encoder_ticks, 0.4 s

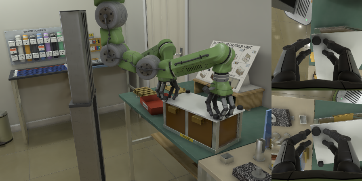R joints 22 -1 60 49 129 136 -9, 508 -371 179, 0 0 -100, -44 90 0, 33, tips 18 -24 147, 18 25 147, -18 24 147, -18 -24 146. L joints -52 -10 52 73 116 153 13, 331 -118 179, 0 0 -100, 90 43 0, 33, tips 19 24 147, 18 -24 147, -18 -24 146, -18 24 147. Torso joints 838. Base. Camera 131 -1343 621, 3 95 -30, 100 -5 -6
2299,2032,2725,2602,3512,3600,1943,33,18,-24,147,18,25,147,-18,24,147,-18,-24,146,1461,1932,2635,2883,3365,3787,2196,33,19,24,147,18,-24,147,-18,-24,146,-18,24,147,838,0,0,2048

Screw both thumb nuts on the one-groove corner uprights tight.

2293,1962,2815,2560,3539,3559,1377,33,18,-23,147,18,25,147,-18,24,147,-18,-24,147,1486,1954,2570,2936,3337,3820,2740,33,19,24,147,18,-24,147,-18,-24,146,-18,24,147,843,0,0,2048
